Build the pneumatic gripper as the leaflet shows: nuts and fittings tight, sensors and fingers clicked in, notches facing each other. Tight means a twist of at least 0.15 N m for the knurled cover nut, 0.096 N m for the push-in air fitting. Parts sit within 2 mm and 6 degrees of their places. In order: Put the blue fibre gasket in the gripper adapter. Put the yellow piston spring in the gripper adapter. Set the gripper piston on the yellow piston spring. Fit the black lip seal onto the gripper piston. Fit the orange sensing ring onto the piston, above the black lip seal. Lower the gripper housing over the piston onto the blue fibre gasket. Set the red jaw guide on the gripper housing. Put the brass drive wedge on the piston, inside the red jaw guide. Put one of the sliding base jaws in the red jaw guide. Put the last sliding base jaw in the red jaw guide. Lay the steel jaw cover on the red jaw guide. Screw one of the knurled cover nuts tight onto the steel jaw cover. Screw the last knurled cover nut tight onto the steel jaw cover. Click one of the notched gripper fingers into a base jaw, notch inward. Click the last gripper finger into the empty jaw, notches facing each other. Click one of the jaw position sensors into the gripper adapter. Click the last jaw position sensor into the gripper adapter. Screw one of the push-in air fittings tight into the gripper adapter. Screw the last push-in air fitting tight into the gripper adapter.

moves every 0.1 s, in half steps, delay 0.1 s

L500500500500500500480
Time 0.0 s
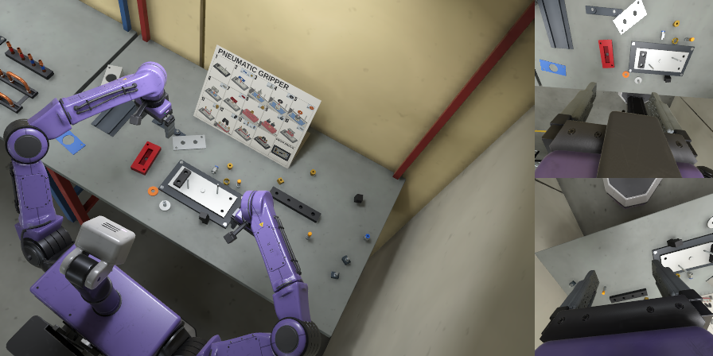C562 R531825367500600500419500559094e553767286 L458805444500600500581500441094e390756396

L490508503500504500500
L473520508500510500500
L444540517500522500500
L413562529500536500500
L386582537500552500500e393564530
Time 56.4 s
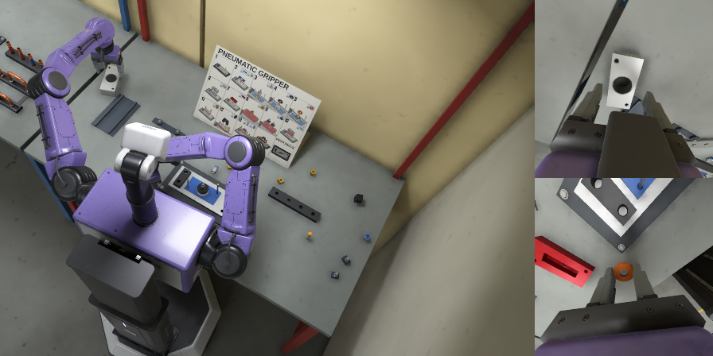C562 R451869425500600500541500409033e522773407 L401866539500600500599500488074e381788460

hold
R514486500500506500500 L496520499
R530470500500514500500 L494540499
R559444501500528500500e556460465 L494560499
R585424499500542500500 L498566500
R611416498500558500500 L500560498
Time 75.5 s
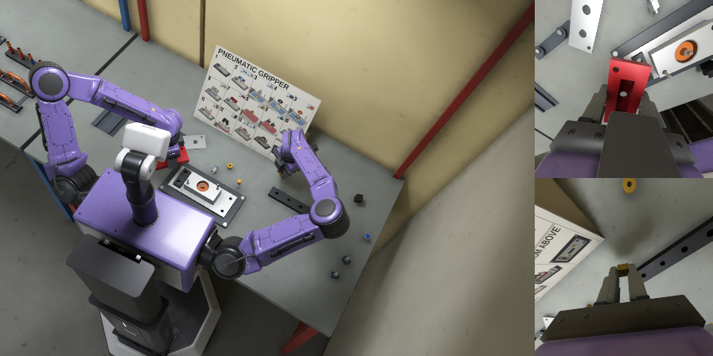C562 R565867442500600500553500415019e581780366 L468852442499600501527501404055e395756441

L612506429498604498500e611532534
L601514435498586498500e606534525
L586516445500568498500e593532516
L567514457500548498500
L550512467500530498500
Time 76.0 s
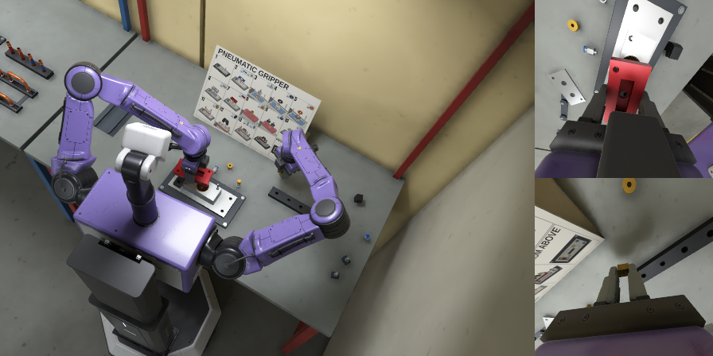C562 R565867442500600500553500415019e581780366 L488853429499600500463500407055e415761447

L532506480500516498500
hold
hold
hold
hold
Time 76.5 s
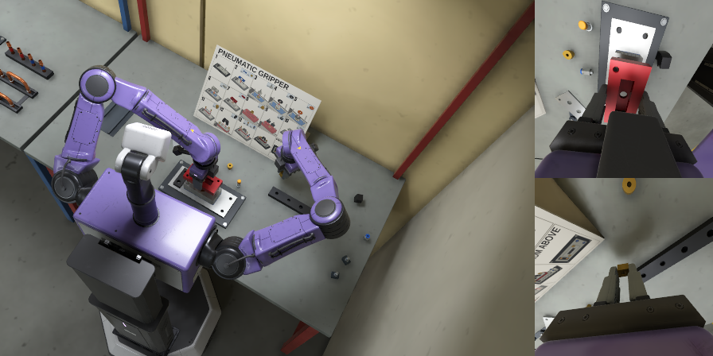C562 R565867442500600500553500415019e581780366 L495855425500600500451500413055e422763448

L500500500
L500504500
L498508502
L498512502
L498512500
L500514500
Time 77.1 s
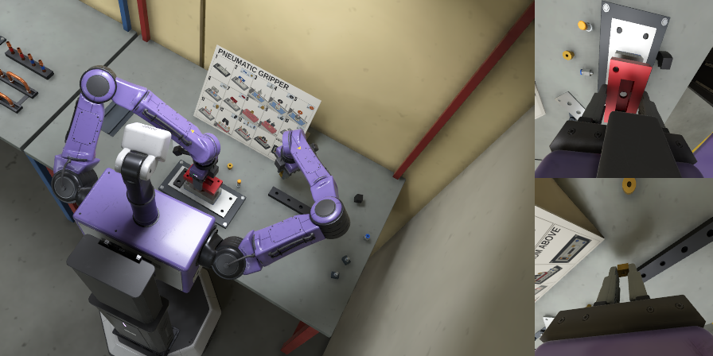C562 R565867442500600500553500415019e581780366 L495856425500600500451500413055e423764448

L500514500
L500514500
L500514500
L498514500
L498514500
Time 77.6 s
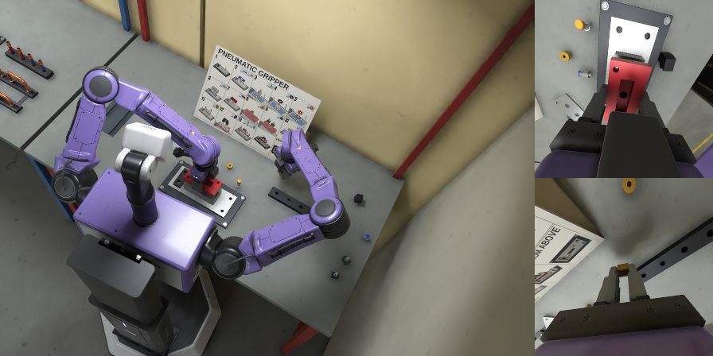C562 R565867442500600500553500415019e581780366 L495859425500600500451500413055e424765448

L500514500
L500514500
L500514498
L500514498
L498514500
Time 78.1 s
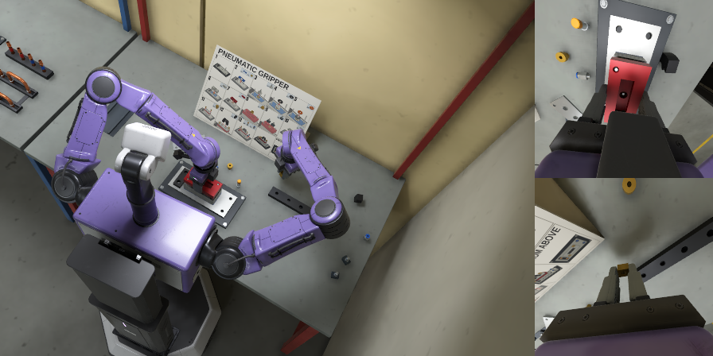C562 R565867442500600500553500415019e581780366 L495862425500600500451500413055e425766449

L498514500
L500514500
L500512500
L500508500
hold
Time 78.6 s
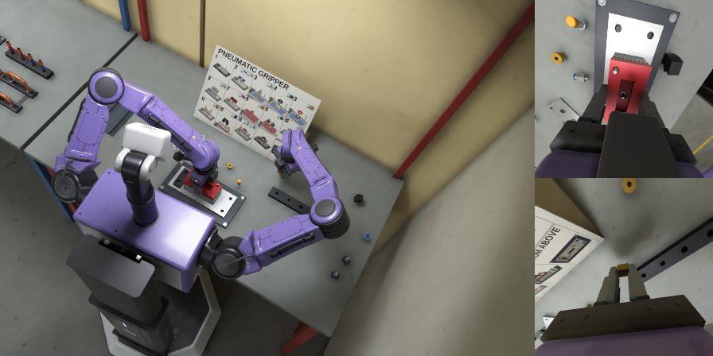C562 R565867442500600500553500415019e581780366 L494865425500600500451500413055e427767449

hold
hold
L500502500500502500510
hold
hold
hold
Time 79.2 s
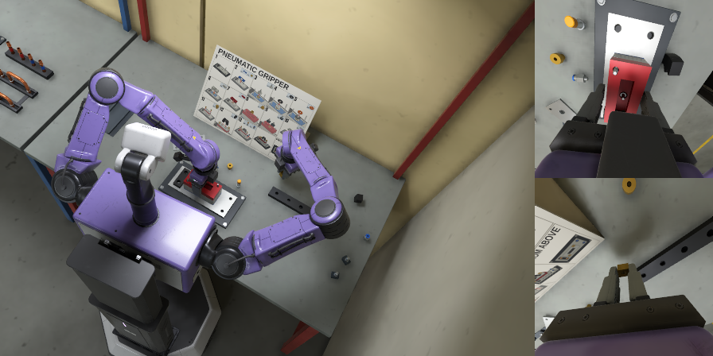C562 R565867442500600500553500415019e581780366 L495865425500600500450500413065e427767449

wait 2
L498488498e494500503
L500466498e484492498
R490494497500504500500 L498438502e471482494
R469488492500510500500 L499414508e462474489
R435474484500520500500 L493416527e453478496
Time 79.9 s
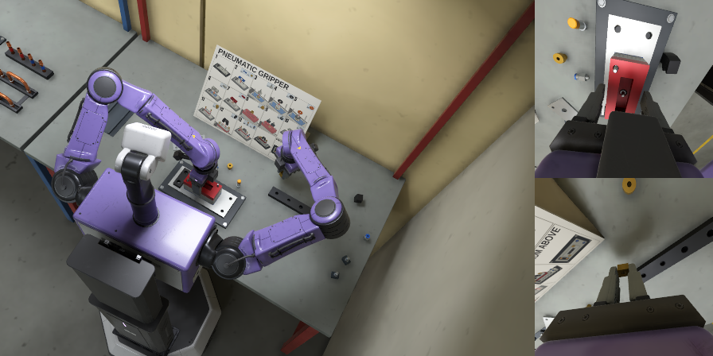C562 R565867442500600500552500415019e581780366 L495862425500600500450500413065e425766449

R400460476500536500500 L485436552e450490506
R369450470500550500500 L475470588e445510523
R349444467500564500500 L467500621e442528536
R338440462498574500500 L461522648e439544544
R334440461498580500500 L456534663e441552544
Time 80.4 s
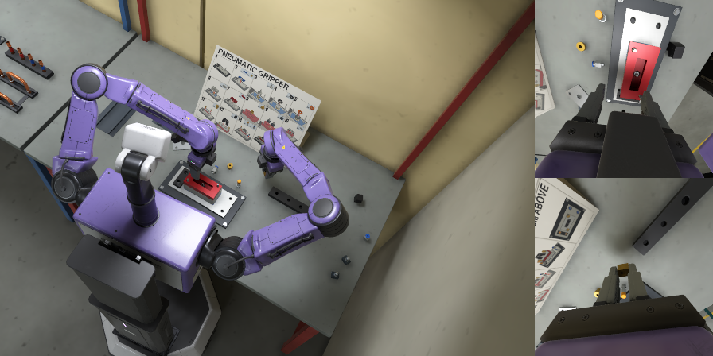C562 R547860438500600501531501405019e578775366 L492851436500600500450500414065e415765451

R331444459498584502500e446446533 L455538671e445556541
R329454457498582502500 L454540673e451558539
R335466459500576502500 L452540674e460560535
R348478461498566502500 L452540674e468560532
R367494469498556502500 L455538665e479556527
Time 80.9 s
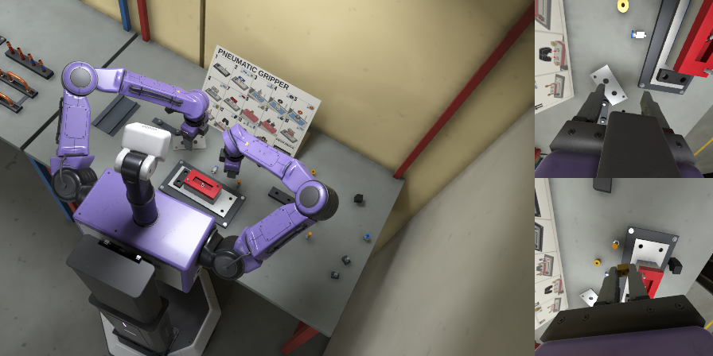C562 R515850431501600501479501402019e567765372 L484858468500600499450499414065e405775459

R392516474498544502500 L459536648e489552524
R421534480500532502500 L467530623
R452544488500520502500 L475522592
R475540493 L486514560
L494506533
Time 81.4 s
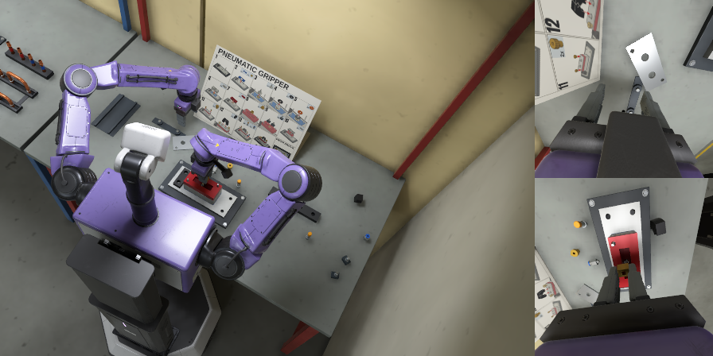C562 R495852426501600500452500412019e557762381 L476864495500600499450499414065e402785463

L498502516
hold
hold
R500500500 L500500500
hold
hold
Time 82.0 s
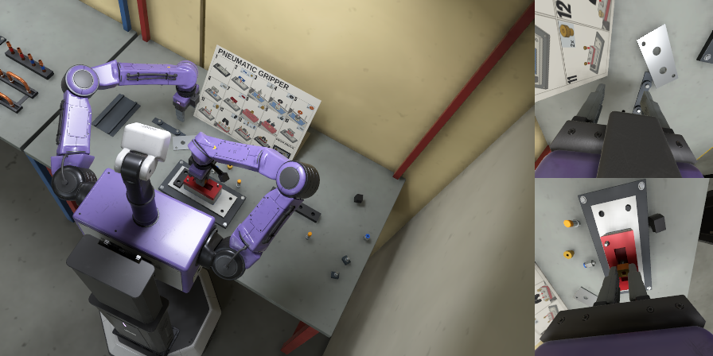C562 R494856425500600500451500413019e556763384 L475865499500600500450500413065e403786464

hold
R502500502
hold
hold
R500500500
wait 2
R500502498498500502500
R498504496496500502500
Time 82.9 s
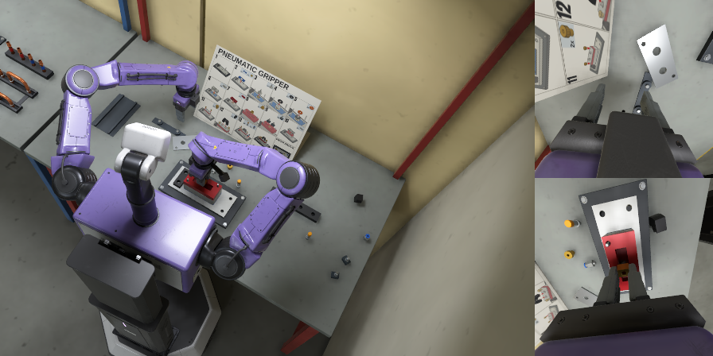C562 R494856426500600500451500413019e556763384 L475865499500600500450500413065e403786464

R498508496493500505500
R500508498491500505500
R500510500489500505500
R500508502489500507500
R500510502
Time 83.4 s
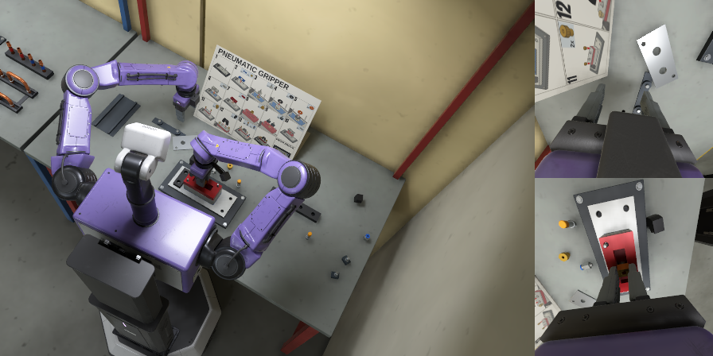C562 R494857425497600495451494413019e557765385 L475865499500600500450500413065e403786464

R500510500
R502510500
R502506502
R502506504504500498500
R500504502513500492500
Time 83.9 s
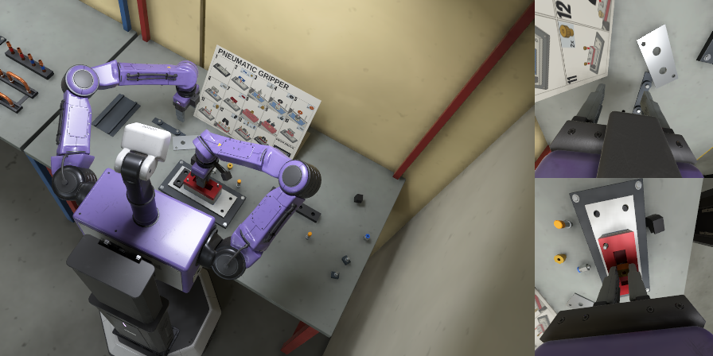C562 R494859426495600492451491413019e558767386 L475865499500600500450500413065e403786464

R500506500517500490500
R498506498515500492500
R498508498
R500510498
R500510498
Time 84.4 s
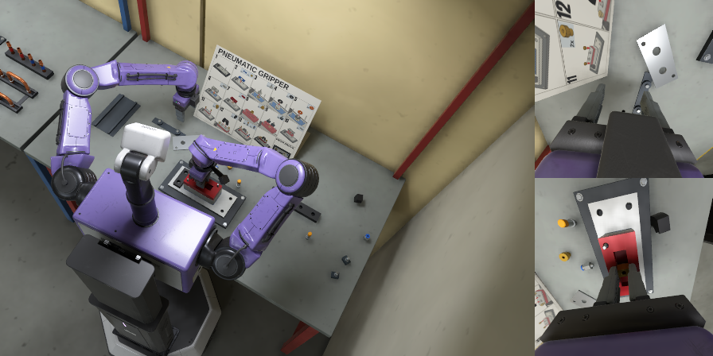C562 R494860426499600500451500413019e556764386 L475865499500600500450500413065e403786464

hold
hold
hold
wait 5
R500500498500500500510
hold
